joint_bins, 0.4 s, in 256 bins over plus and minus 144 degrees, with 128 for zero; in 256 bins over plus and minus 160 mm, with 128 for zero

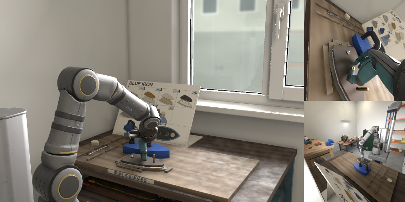R joints 18 10 1 114 44 40 -80, 479 -41 38, -2 0 -100, 85 53 -2, 9, tips 14 24 91, 15 54 92, 6 37 62. Torso joints 422. Base. Camera -578 -574 498, 89 42 -19, 42 -91 -1

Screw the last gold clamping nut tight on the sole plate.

130 139 131 113 121 148 110 27 128 128 128 128 128 128 128 128 128 128 128 128 128
